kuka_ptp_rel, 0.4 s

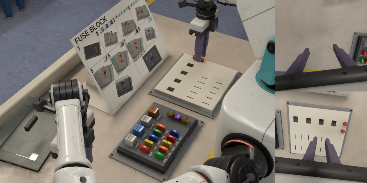R joints 85 63 -74 104 -89 102 36, 441 -332 98, -1 0 -100, 8 -100 0, 27. L joints 135 67 -124 113 -71 91 60, 391 334 146, 0 -1 -100, 32 -95 1, 80. Torso joints 299. Base. Camera -100 726 953, 46 -59 -66, -79 -62 0

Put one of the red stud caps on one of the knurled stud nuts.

R: PTP_REL {A1 1.43, A2 1.77, A3 -1.85, A4 -10.25, A5 -1.33, A6 -0.68, A7 -27.86}
